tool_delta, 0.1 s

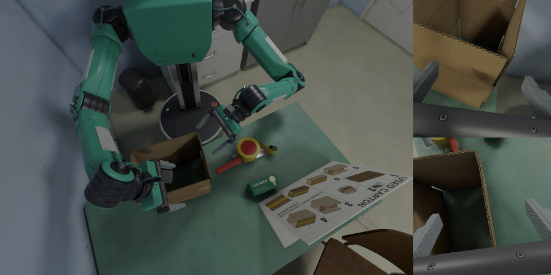R -108 554 98, 46 88 14, 30 -1 -95, 110. L -15 619 278, -72 56 -41, -49 0 87, 110. Base. Camera 1658, -3 91 41, 100 3 0

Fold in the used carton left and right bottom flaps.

R492497453500509500500 L510501497497501502500 B500500500
